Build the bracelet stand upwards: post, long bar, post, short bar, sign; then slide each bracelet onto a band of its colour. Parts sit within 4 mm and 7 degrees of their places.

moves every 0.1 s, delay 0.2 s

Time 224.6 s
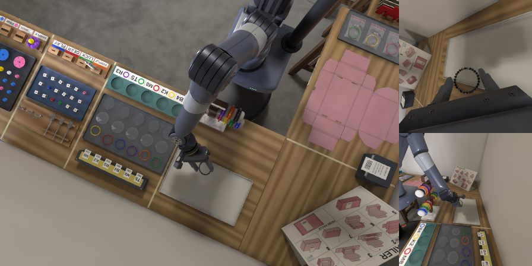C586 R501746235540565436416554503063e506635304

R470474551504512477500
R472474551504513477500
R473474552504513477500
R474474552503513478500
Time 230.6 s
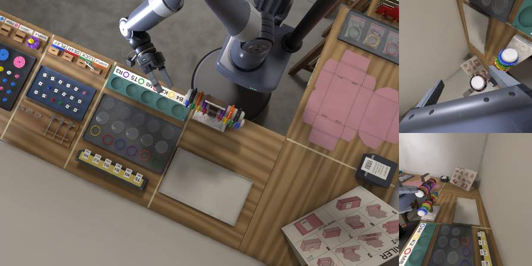C586 R469706306545528415517591539110e496624355

done
